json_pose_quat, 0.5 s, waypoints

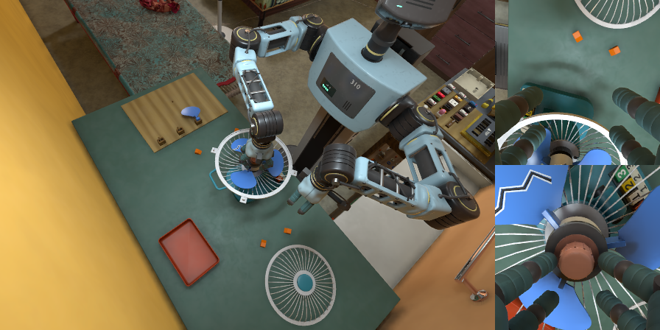R 476 16 245, 0 0 -100, -73 68 0, 32, tips 18 -24 131, 19 24 131, -19 24 131, -19 -24 131. L 464 211 329, 0 0 -100, 99 17 0, 55, tips 19 35 131, 19 -36 131, -19 -36 131, -19 36 131. Base. Camera 781 246 971, -34 -29 -89, -80 59 11
{"right": {"position": [0.476, 0.016, 0.245], "rotation": [0.001, 0.398, -0.917, -0.001], "gripper": 0.032, "thumb": [0.018, -0.024, 0.131], "index": [0.019, 0.024, 0.131], "middle": [-0.019, 0.024, 0.131], "ring": [-0.019, -0.024, 0.131]}, "left": {"position": [0.464, 0.211, 0.329], "rotation": [0.000, 0.644, 0.765, -0.001], "gripper": 0.055, "thumb": [0.019, 0.035, 0.131], "index": [0.019, -0.036, 0.131], "middle": [-0.019, -0.036, 0.131], "ring": [-0.019, 0.036, 0.131]}, "base": [0.000, 0.000, 0.000]}

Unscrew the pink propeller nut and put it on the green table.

{"right": {"position": [0.480, -0.006, 0.245], "rotation": [0.001, -0.238, -0.971, 0.000], "gripper": 0.031}, "left": {"position": [0.464, 0.212, 0.329], "thumb": [0.019, 0.036, 0.131]}}
